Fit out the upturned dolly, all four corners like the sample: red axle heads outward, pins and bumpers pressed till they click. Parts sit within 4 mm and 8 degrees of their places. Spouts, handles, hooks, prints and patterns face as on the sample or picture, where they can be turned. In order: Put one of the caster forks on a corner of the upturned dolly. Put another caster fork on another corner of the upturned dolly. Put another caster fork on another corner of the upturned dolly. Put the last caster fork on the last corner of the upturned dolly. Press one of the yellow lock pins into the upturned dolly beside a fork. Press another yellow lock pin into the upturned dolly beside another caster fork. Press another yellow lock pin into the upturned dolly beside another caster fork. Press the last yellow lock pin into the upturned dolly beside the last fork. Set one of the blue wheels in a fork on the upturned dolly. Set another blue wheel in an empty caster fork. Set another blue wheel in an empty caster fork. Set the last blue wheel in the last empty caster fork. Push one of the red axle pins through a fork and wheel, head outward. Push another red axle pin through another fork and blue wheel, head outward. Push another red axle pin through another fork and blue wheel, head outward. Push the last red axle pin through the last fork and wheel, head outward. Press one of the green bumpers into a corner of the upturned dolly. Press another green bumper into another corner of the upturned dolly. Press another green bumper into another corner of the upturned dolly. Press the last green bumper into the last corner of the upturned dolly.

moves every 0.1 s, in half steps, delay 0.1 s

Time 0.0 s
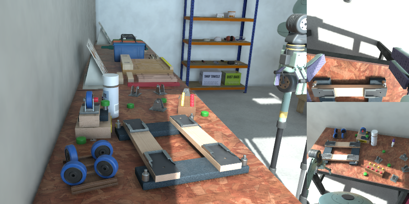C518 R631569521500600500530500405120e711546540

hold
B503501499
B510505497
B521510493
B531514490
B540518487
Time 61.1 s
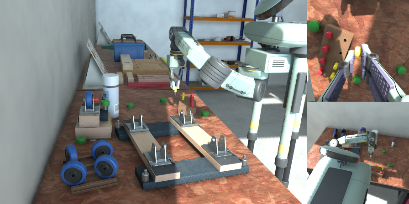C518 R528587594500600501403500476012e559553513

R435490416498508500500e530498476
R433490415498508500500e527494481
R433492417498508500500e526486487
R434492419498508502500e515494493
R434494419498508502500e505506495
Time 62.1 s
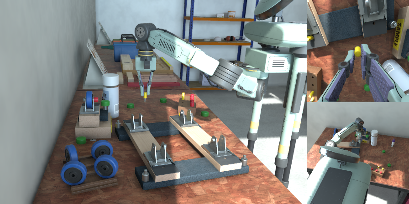C518 R492583548501600501400501491012e566553507

R458548449e500504498
R479574477e512510488
R495568495e508518486
R500550500
R500526500
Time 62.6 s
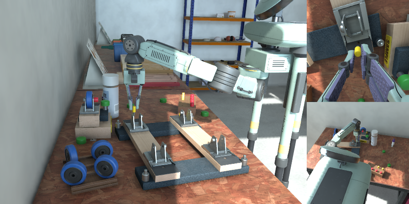C518 R483595537500600500400500495012e565557507

hold
hold
hold
hold
R500506500
R498514500
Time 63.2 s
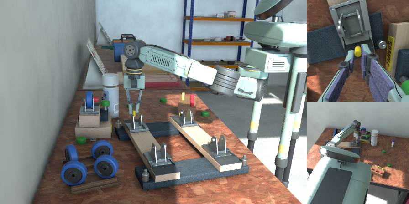C518 R483599537500600500400500494012e565559506

R498518500
R500520500
R500522500
R500524500
R500528500
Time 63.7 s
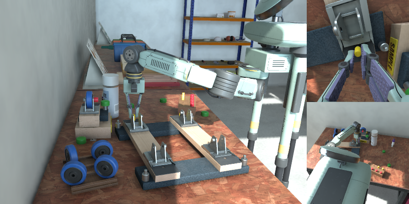C518 R483604537500600500400500494012e565561505

R500526500
R500524500
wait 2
R500506500
R500500500502500498510
R502498500502500500507e504492499
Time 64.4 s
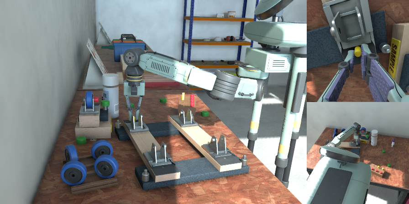C518 R483606537500600500400500495012e565563504

R502498500500500500500
hold
hold
hold
hold
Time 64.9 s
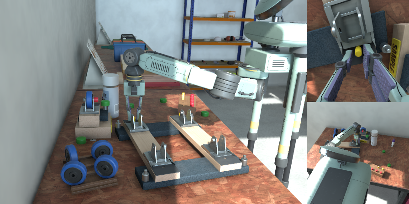C518 R483606537500600500400500495020e566562504

hold
hold
R500478500
R500452502500500500506
R508432513
R520426529e505458513
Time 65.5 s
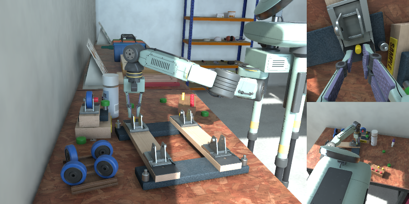C518 R483600537500600500400500494020e565560505

R538450552
R557478575
R563496586e513488495
R563502588e510488498
R565504587e505488503
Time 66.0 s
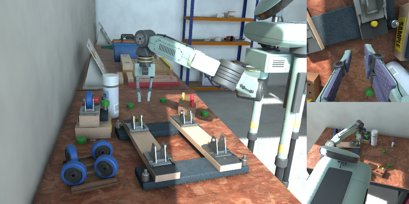C518 R494589553499600499400499495025e568552506

R563506588e499488506
R564508590e494488509
R566506589e490486514
R566508589e485484519
R566508589502502498500e480482524
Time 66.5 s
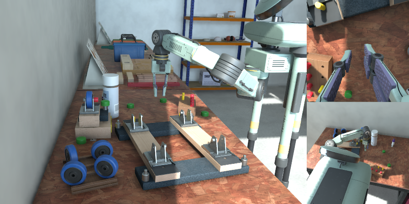C518 R512590577499600499400499495025e568548508

R566508589e475486527
R563510588e457508530
R564512590e450508538
R563514588e446510547
R563514584e443514553
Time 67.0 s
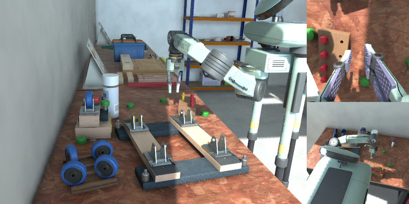C518 R530593601500600499400500495025e559546517

R555518577e455500553
R541520557502502500500e469496542
R527520538e475510527
R511512516e482518512
R503504506
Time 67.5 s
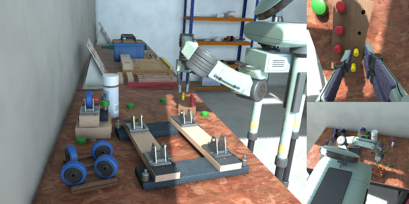C518 R543598619500600499400500496025e547547530

R500500500
hold
R500504500
R500518500
R500532500
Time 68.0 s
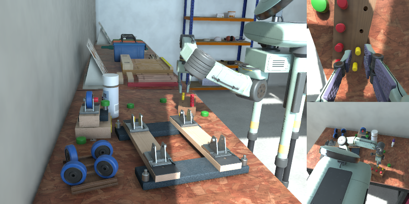C518 R543599620500600500400500496025e546549530

R500536502
R500532502
R500520500
hold
hold
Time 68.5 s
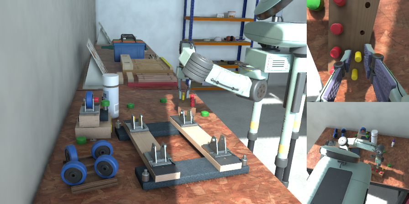C518 R543606620500600500400500496025e545552530

R500498500500500500475
hold
R500500500
hold
hold
